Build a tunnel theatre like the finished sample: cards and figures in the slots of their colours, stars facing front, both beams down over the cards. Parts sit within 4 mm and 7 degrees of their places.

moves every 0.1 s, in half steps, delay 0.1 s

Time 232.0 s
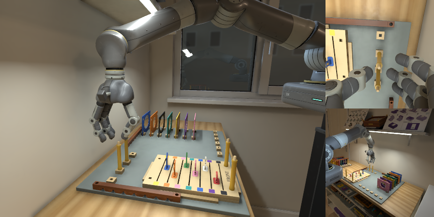C512 R465554389500600500402500520024t500475675i530537678m500523678r470537678e554451413

R500540500
R500536500
R500526500
R500512500
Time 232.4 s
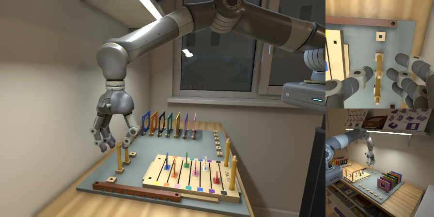C512 R464562389500600500402500520024t500475675i530537678m500523678r470537678e553455413

hold
hold
R500500500t500508501m500493501
hold
Rt500507500m500493500
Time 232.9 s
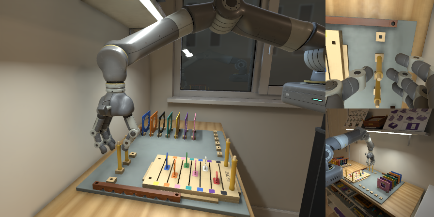C512 R464562389500600500402500520019t500478676i530537678m500520679r470537678e553455413

Rm500492499
Rm500492499
Rt500503500m500490498
Rt500504499m500488496
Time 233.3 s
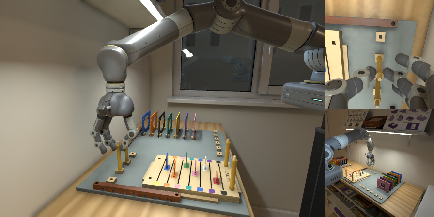C512 R464562389500600500402500520010t500482676i530537678m500514680r470537678e553455413

Rt500506499m500487495
Rt500508498m500487495
Rt500510497
Rt500512495
hold
